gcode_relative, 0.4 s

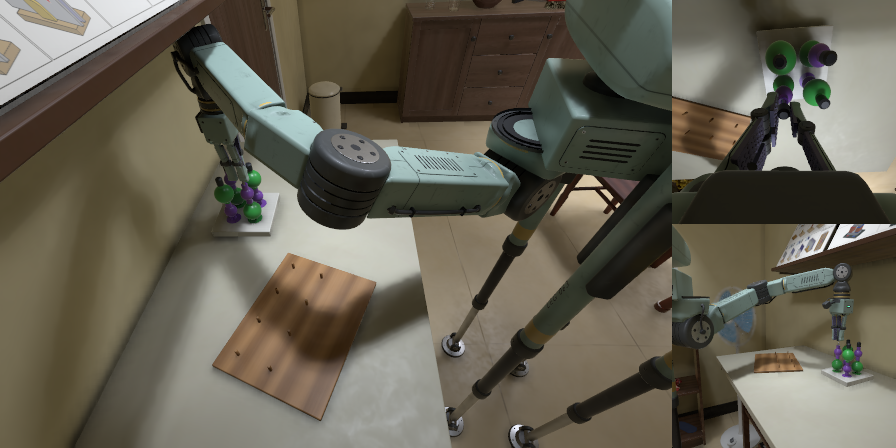R 777 32 172, 0 0 -100, 17 -98 0, 14. Base. Camera 392 511 583, 22 -65 -72, -96 -28 -4

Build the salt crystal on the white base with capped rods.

G91 G1 X0.2 Y0.6 Z-13.2 A0.0 B0.0 C0.0 S7.2
